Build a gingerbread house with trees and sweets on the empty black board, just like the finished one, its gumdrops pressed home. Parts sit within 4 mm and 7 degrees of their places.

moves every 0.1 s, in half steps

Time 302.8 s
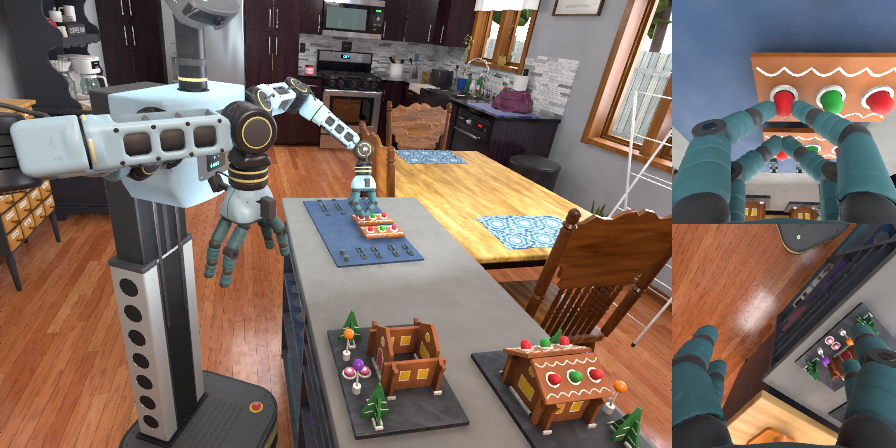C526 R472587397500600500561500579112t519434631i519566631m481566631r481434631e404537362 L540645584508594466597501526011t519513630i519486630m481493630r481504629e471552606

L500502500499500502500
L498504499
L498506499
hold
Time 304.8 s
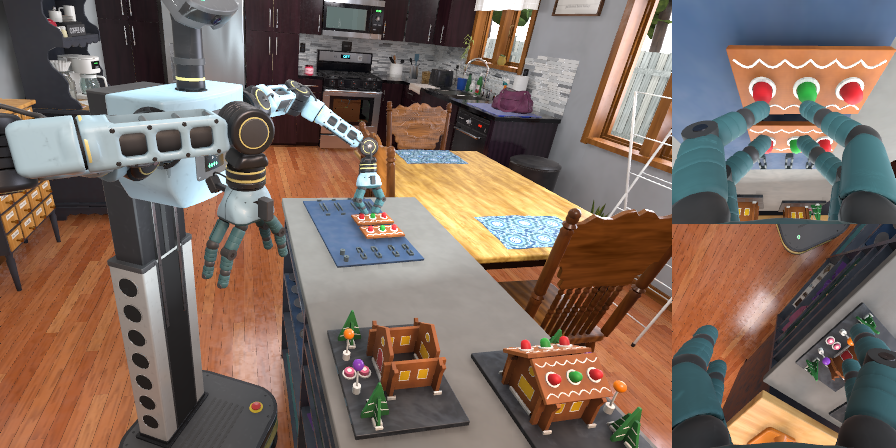C526 R471587396500600500561500579112t519434631i519566631m481566631r481434631e404537362 L545642585511594468596498528025t519521631i519480630m481480631r481521631e473554606

hold
Lt500499500
hold
hold
L500508500i500499503
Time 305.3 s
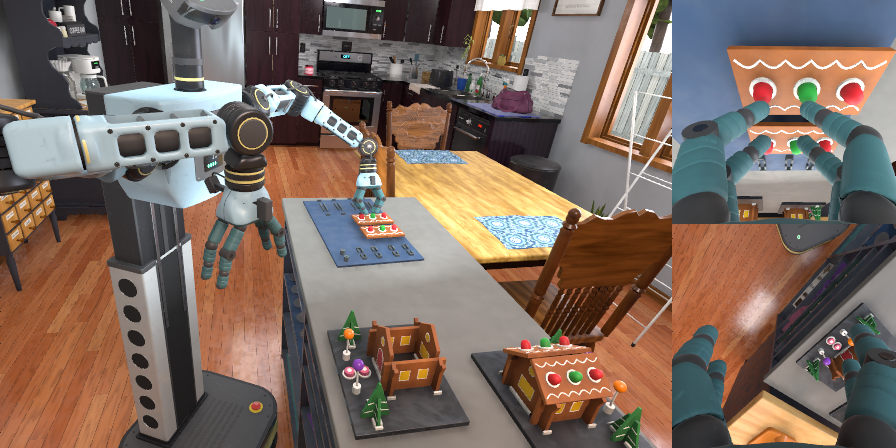C526 R471587396500600500561500579112t519434631i519566631m481566631r481434631e404537362 L545642585511594469596498528026t518521631i519480630m481480631r481521631e473554606

L502488501498502499500t500498500
L505480504506502502500i500499503
L509478508517500505500t500506500i500492502m500493500r500506500
L511490514528500510500t500519500i500482499m500481500r500518500
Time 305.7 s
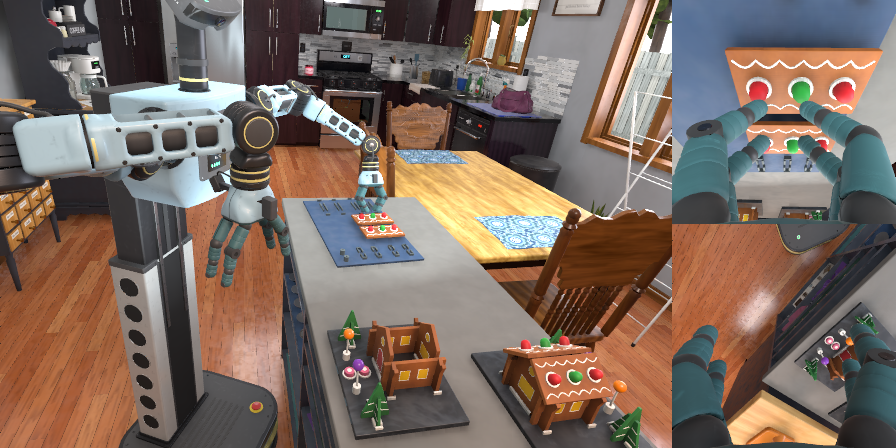C526 R472587397500600500561500579112t519434631i519566631m481566631r481434631e404537362 L546640586508596474596499527031t518523631i519476633m481477631r481523631e473553606

L514504517538500512500t500530500i500471498m500471500r500529500
L516512518538500512500t500536500i500464498m500464500r500537500
L517516516535498511500t500526500i500472499r500528500
L511514514527498507500i500481499m500480499r500520499
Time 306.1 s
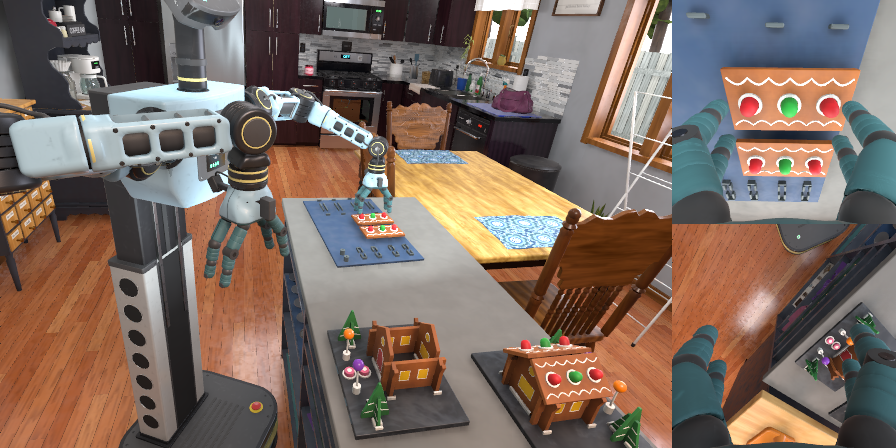C526 R472587397500600500561500579112t519434631i519566631m481566631r481434631e404537362 L549642589501600493596501527105t518561632i519440632m481441632r481559632e477559604

L507510509520500504500t500507499m500490499
hold
L499500502506500501500
hold
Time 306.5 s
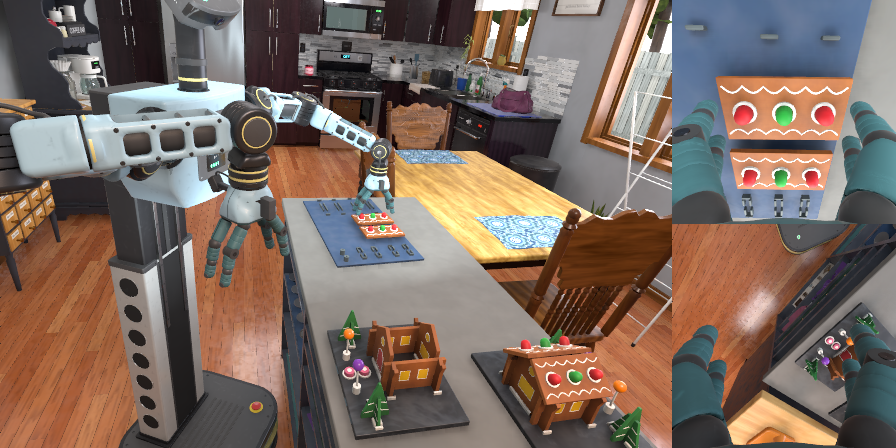C526 R472587397500600500561500579112t519434631i519566631m481566631r481434631e404537362 L550643590500600500596500527112t518566631i519434631m481434631r481566631e479561602

hold
hold
Lt500502499i500498499m500498499r500501499
Lt500509496i500491496m500491496r500509496
Lt500519489i500481489m500481489r500519489
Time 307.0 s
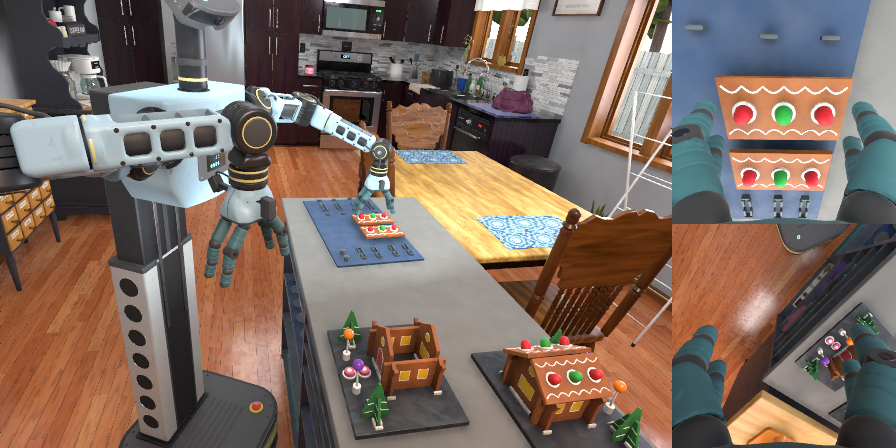C526 R472587397500600500561500579112t519434631i519566631m481566631r481434631e404537362 L550643590500600500596500527112t518569630i519432630m481432630r481568630e479562602

Lt500524485i500476484m500476484r500524484
Lt500519486i500479485m500480485r500520485
Lm500487490
Lr500506495
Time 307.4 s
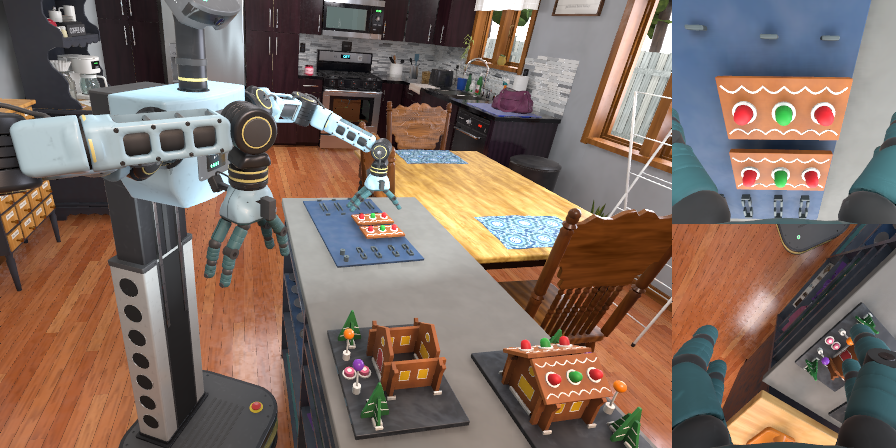C526 R472587397500600500561500579112t519434631i519566631m481566631r481434631e404537362 L550643590500600500596500527112t518593614i519407615m481408615r481590616e479562602

hold
hold
L500516500t500494504i500506504m500506504r500494504
L500534500r500494504
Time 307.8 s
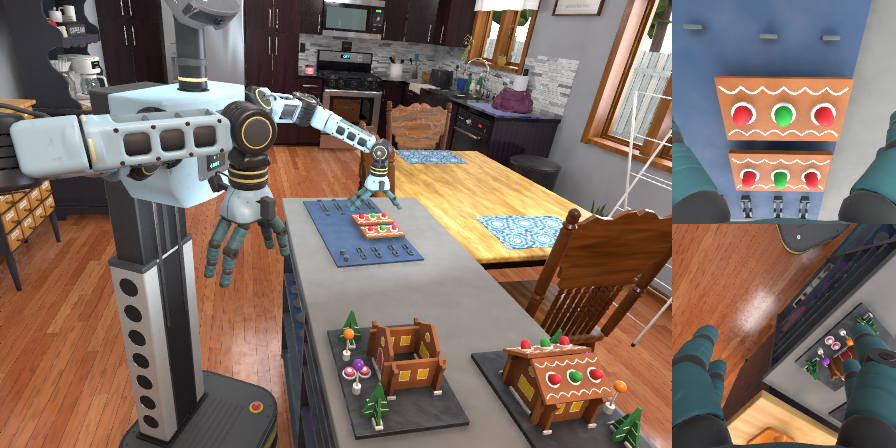C526 R472587397500600500561500579112t519434631i519566631m481566631r481434631e404537362 L550645590500600500596500527112t518589617i519408615m481408615r481590616e479562602

L500548500
L500552500i500504502m500504502r500498501
L497546501i500502501
L497534501
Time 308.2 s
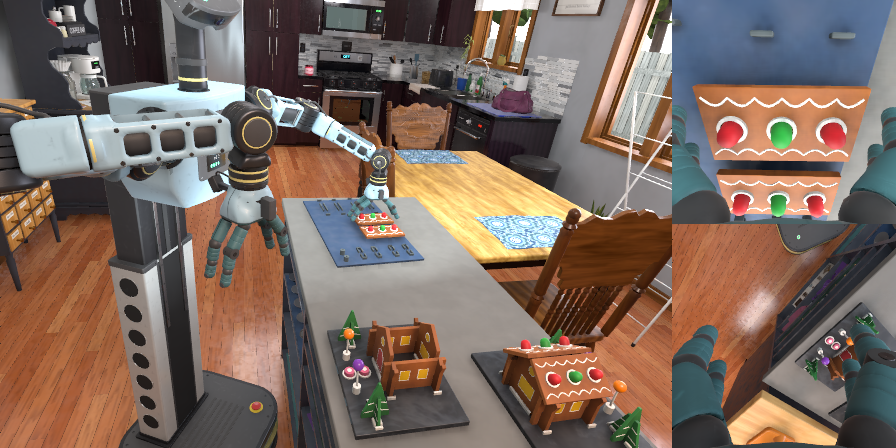C526 R472587397500600500561500579112t519434631i519566631m481566631r481434631e404537362 L550653590499600500596501527112t518586619i519414619m481414619r481586619e481566600

L496520500
hold
L498502499
Lt500494503i500506503m500505503r500494503
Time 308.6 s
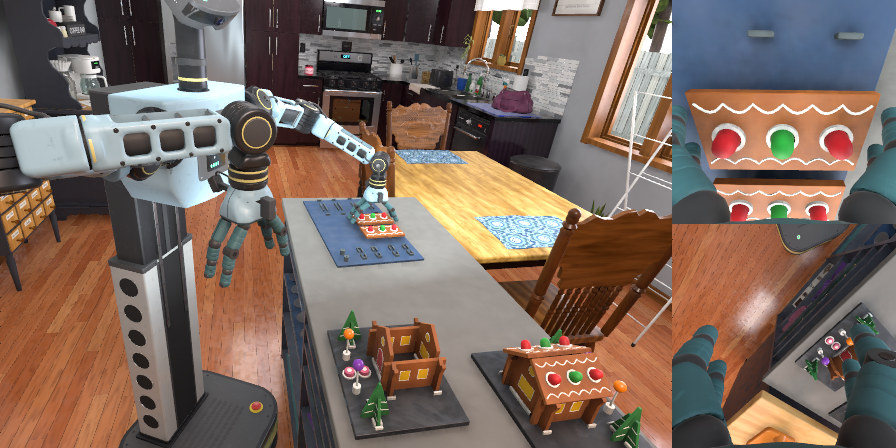C526 R472587397500600500561500579112t519434631i519566631m481566631r481434631e404537362 L550655590500600500596500527112t518586619i519414619m481415619r481586619e481567600

hold
Lt500495503i500505503m500505503r500495503
Lt500494504i500506504m500505503r500494504
Li500505504m500504503
